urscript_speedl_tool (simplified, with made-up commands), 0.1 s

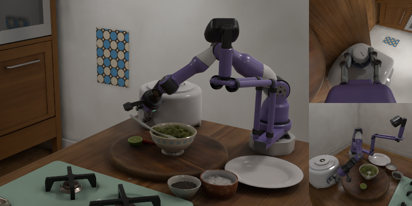R -39 595 1775, -30 66 69, -43 -74 53, 41. Camera 662, 0 30 95, 100 -1 0

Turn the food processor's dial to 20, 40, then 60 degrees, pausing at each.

speedl(in_tool([0.000, 0.000, 0.000, 0.00, 0.00, 0.00]), a=5)
rq_move(91)
